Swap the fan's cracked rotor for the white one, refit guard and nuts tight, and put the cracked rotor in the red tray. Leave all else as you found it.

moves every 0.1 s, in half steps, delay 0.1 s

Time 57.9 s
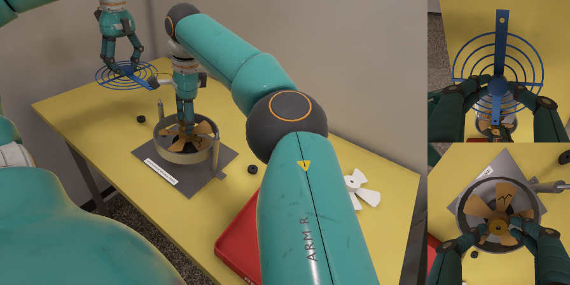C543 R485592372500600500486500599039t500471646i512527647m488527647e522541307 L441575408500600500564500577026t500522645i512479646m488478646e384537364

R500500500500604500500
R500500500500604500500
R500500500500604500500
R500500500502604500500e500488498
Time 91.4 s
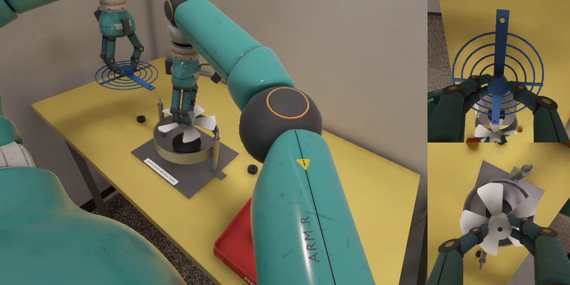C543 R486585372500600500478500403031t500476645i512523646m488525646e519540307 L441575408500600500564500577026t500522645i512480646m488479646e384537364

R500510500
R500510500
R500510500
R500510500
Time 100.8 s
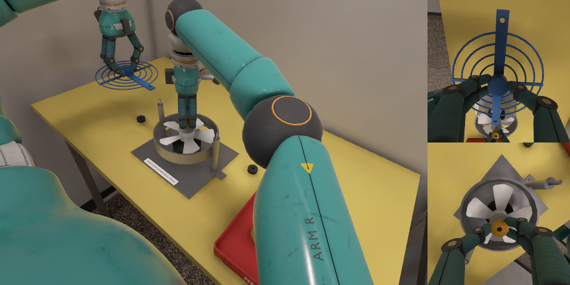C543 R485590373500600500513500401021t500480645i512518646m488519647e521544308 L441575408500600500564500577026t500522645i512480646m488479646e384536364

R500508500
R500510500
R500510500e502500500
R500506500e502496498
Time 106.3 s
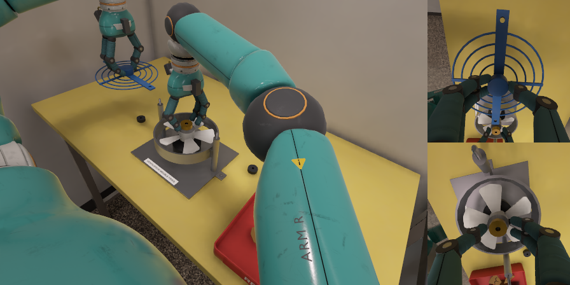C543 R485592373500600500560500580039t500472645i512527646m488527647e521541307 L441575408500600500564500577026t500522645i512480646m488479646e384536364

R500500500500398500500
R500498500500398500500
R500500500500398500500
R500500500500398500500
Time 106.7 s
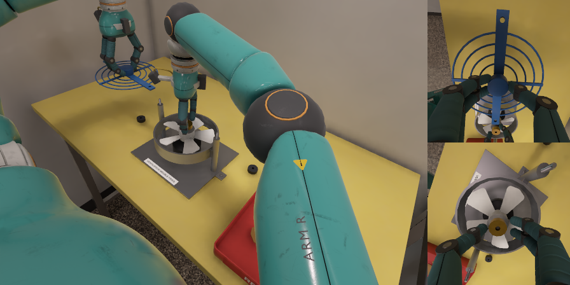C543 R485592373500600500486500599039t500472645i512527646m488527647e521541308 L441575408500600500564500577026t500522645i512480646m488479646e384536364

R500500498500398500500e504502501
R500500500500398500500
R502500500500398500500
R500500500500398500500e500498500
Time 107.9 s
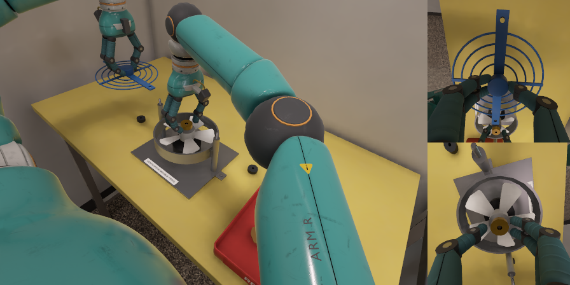C543 R485592373500600500437500422039t500472645i512527646m488527647e521544308 L441575408500600500564500577026t500522645i512480646m488479646e384537364

R500500500500440500500
hold
hold
R500500500500500500500
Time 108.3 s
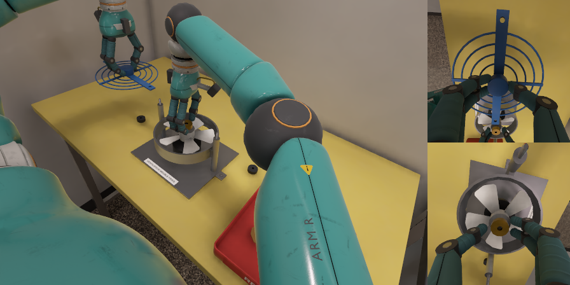C543 R485592373500600500460500408039t500472645i512527646m488527647e522545308 L441575408500600500564500577026t500522645i512480646m488479646e384537364

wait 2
Rt500504500i500496500m500496500
Rt500505500i500495500m500495500
Rm500495500
Rt500505500i500495500m500495500
Rt500505500i500495500m500495500
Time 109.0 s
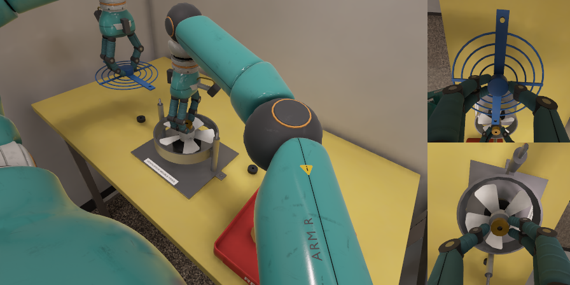C543 R485592373500600500460500408030t500476645i512523646m488523647e522545308 L441575408500600500564500577026t500522645i512480646m488479646e384537364

Rt500505500i500495500m500495500
Rt500502500i500501500m500498500
R500500500t500507497i500494498m500494498
Rt500515494i500488496m500488496
Rt500515494i500487496
R500498500500506500500i500489496m500489496e498490498
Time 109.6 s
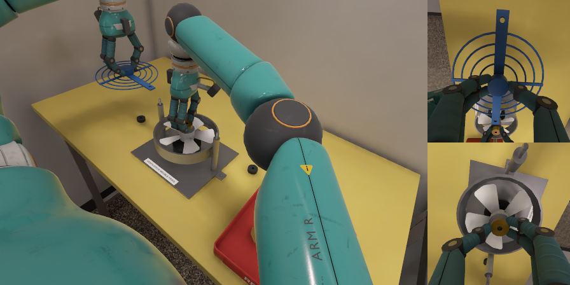C543 R485592373500600500460500408022t500481645i512520646m488519647e522545308 L441575408500600500564500577026t500522645i512480646m488479646e384537364

R500498500500534500500i500488496m500489496
R500498500500568500500
R500498500500592500500
R500500500500604500500
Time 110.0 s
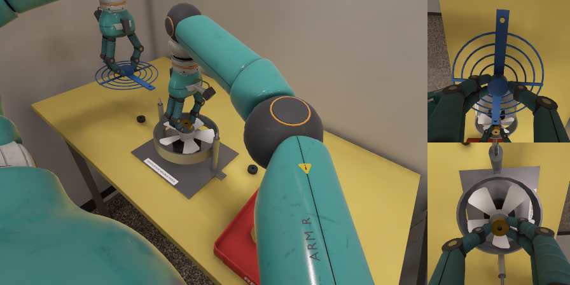C543 R485592373500600500424500435022t500481645i512520646m488519646e521544308 L441575408500600500564500577026t500522645i512480646m488479646e384537364

R498500500500610500500e501492496
R498498500500610500500t500517494i500487496m500487496
R498498502500610500500t500519492i500485495m500486495
R498498502500610500500t500521491i500484494m500485494
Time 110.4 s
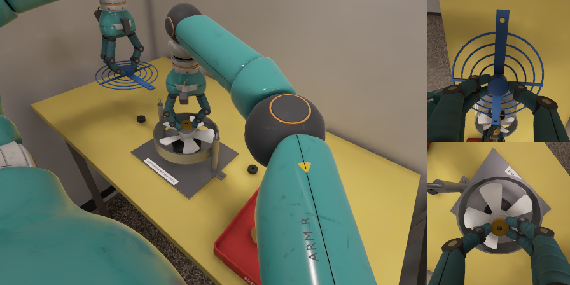C543 R485592372500600499401500512021t500480645i512519646m488518646e521543308 L441575408500600500564500577026t500522645i512480646m488479646e384537364

R498500502502610500500
R498500502502610500500m500486495e500490500
R500498502500612500500i500485495
R499498504500610500500
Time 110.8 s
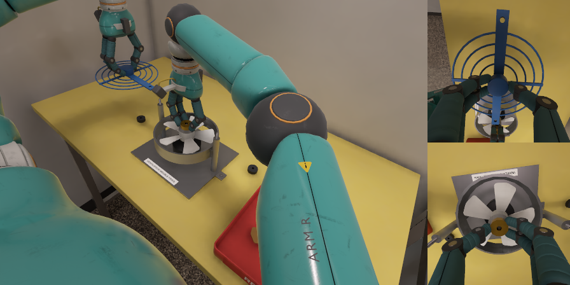C543 R485592372500600499443501582021t500480645i512519646m488517646e521542308 L441575408500600500564500577026t500522645i512480646m488479646e384536364

R499498504502610500500
R499498504502610500500e498490498
R499498504502612500500
R499498504502612500500
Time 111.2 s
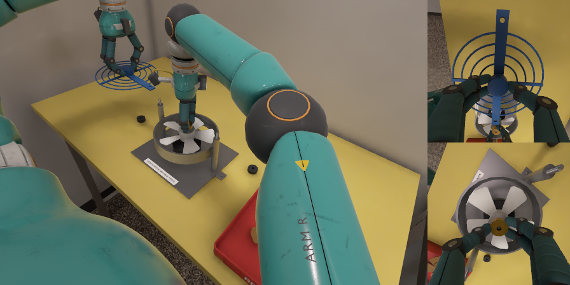C543 R485592372500600500522500597021t500480645i512518646m488517646e521541307 L441575408500600500564500577026t500522645i512480646m488479646e384537364

R501498504500610500500
R501500504500610500500
R501498504502610498500e496492499
R501498504502610498500
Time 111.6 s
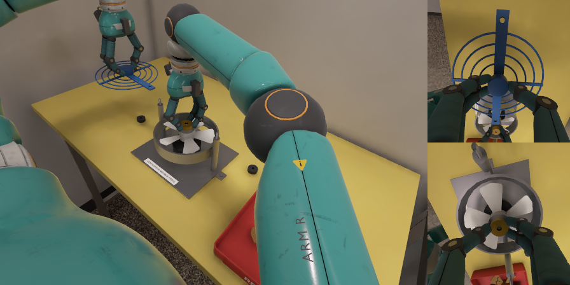C543 R485592372500600499582500558021t500480645i512518646m488517646e521541307 L441575408500600500564500577026t500522645i512480646m488479646e384537364

R501498504502612500500e498490498
R501498504500612500500
R502500502500610500500
R504498503502602500500e500490500
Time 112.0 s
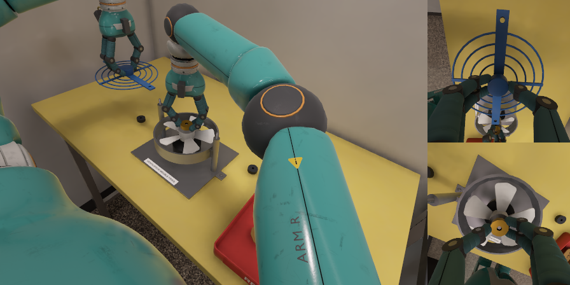C543 R485592372500600499595500468021t500480645i512519646m488518646e520539307 L441575408500600500564500577026t500522645i512480646m488479646e384537364

R504498503502564500500
hold
R502498502500504500500
hold
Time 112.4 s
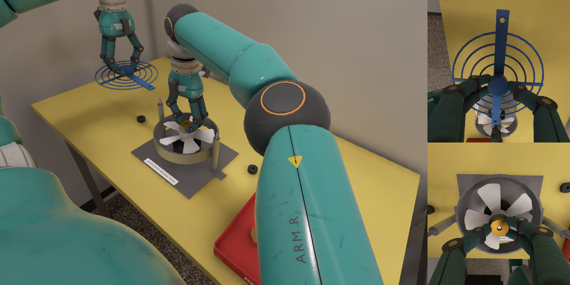C543 R485592372500600500582500442021t500481645i512519646m488518646e520538307 L441575408500600500564500577026t500522645i512480646m488479646e384537364

hold
R504498501500496500500t500516494i500489496m500489496
R504498501500492500500t500506498i500496499m500496499
R504498501500478498500t500499500i500501500m500501500
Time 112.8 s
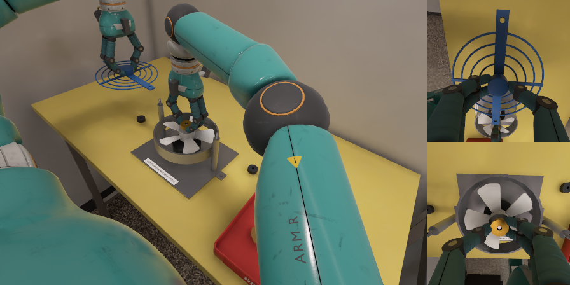C543 R485592372499600500582500443021t500480645i512519646m488518646e520538307 L441575408500600500564500577026t500522645i512480646m488479646e384537364

R504500501500460498500t500498500i500502500m500502500
R504500501500434500500t500497500i500503500m500503500
R502500500500408500500t500497500i500504500m500504500e504502501
R500500500500396500500t500494500i500507500m500508500
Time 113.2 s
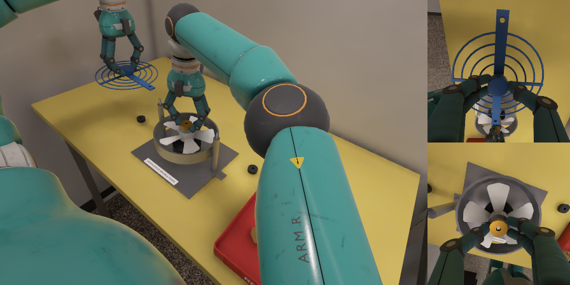C543 R485592373500600500598500478028t500476646i512521647m488521647e521539307 L441575408500600500564500577026t500522645i512480646m488479646e384537364

R498500498500396500500t500494500m500506500
R500502498500396500500
R500500500500396500500t500499500e500500500
R500500500500396500500
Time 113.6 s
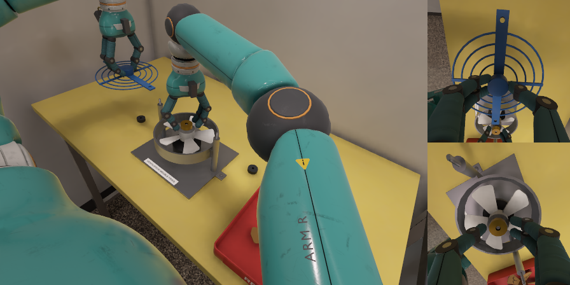C543 R485592372500600500578500562040t500470646i512527647m488527647e521540307 L441575408500600500564500576026t500522645i512480646m488479646e384537364

R500498500500396500500
R500500500500396500500t500501500
R500500500500396500500
R500502500500396500500e500500500
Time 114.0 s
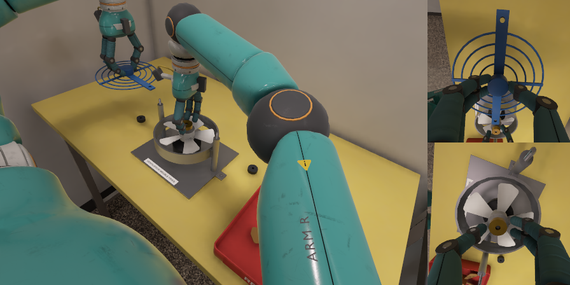C543 R485592372500600500510500599040t500471646i512528647m488527647e522541307 L441575408500600500564500577026t500522645i512480646m488479646e384537364

R500500500500396500500
R500498500500396500500
R500500500500396500500
R500500500500396500500
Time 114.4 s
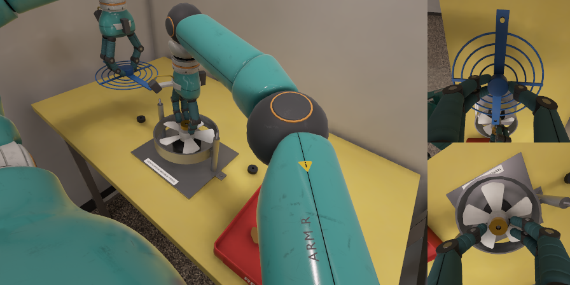C543 R485592372500600500445500583039t500471646i512528647m488527647e522542308 L441575408500600500564500577026t500522645i512480646m488479646e384537364

R500500500500396500500e498502502
R500502500500396498500
R500500500500396498500
R500500498500396500500
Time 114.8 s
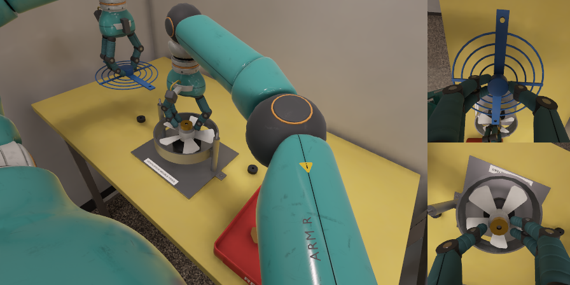C543 R485592372500600500402500519039t500471646i512528647m488527647e522543308 L441575408500600500564500577026t500522645i512480646m488479646e384536364

R500500500500396500500e502498498
R500500500500396500500
R500498500500396500500
R500500500500396500500
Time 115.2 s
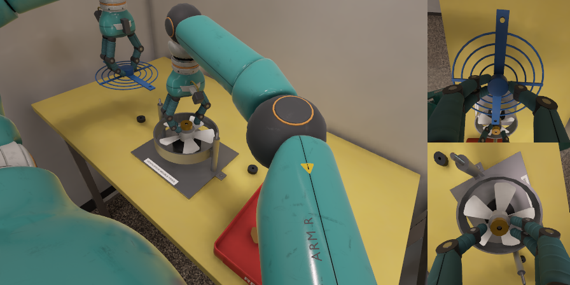C543 R485592372500600500423500436039t500471646i512528647m488527647e522544308 L441575408500600500564500577026t500522645i512480646m488479646e384537364

R500500500500402500500
R500500500500440500500
R500500500500480500500
hold
